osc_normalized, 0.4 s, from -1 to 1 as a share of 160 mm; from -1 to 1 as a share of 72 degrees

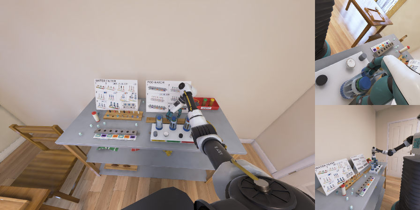R 518 -348 152, 0 0 -100, 0 100 0, 60, tips 15 9 124, 24 84 126, 6 84 126, -10 40 66, -21 39 59. Base. Head -22 40. Camera 73 -36 723, 71 -29 -65, -38 -93 0

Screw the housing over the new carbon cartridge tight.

[-0.004, 0.002, 0.004, 0.000, 0.000, 0.000, -0.05, 0.000, 0.030, 0.000, 0.000, -0.024, 0.000, 0.000, -0.036, 0.000, 0.000, 0.000, 0.000, 0.000, 0.000, 0.000, 0.000, 0.000, 0.000, 0.000, 0.000]
